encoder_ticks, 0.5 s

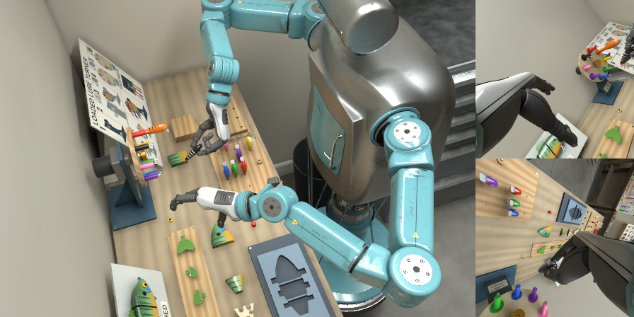R joints 98 37 -88 121 67 -58 -50, 486 -46 217, 81 3 -59, -36 82 -45, 5, tips 15 32 124, 16 59 125, 6 45 63. L joints 83 67 -73 124 47 -39 44, 535 186 264, 45 -25 -86, -74 43 -51, 96, tips 15 12 123, 21 -106 124, 4 -106 125. Torso joints 332. Base. Camera 550 783 1182, -13 -61 -78, -95 29 -8
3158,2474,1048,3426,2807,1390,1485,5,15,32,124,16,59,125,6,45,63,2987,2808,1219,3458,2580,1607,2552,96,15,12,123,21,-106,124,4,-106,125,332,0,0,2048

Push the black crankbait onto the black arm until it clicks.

2954,2585,1121,3577,2254,1475,1778,0,17,47,120,18,46,121,6,45,63,2987,2807,1219,3459,2580,1605,2552,96,15,12,123,21,-106,124,4,-106,125,332,0,0,2048
